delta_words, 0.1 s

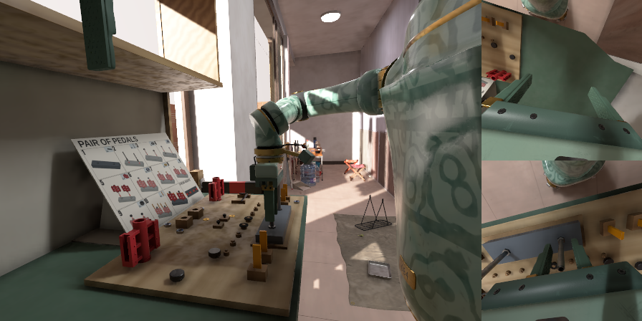R 62 204 582, 0 100 -1, -27 -1 -96, 38. L -126 -63 163, 0 100 0, -24 0 -97, 110. Base. Camera 1078, -1 13 99, 100 5 0

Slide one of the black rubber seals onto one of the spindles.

R left 7 up 4 away 2 B500500500
